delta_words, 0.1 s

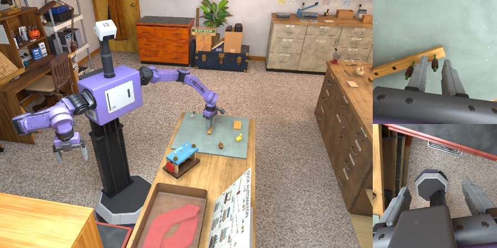R -499 797 917, 0 100 0, -97 0 -25, 94. L 149 1048 1545, 0 100 0, -68 0 -74, 28. Base. Camera 1130, 0 56 83, 100 1 0

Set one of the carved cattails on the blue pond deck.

R right 0 L left 1 down 5 tipaway 0
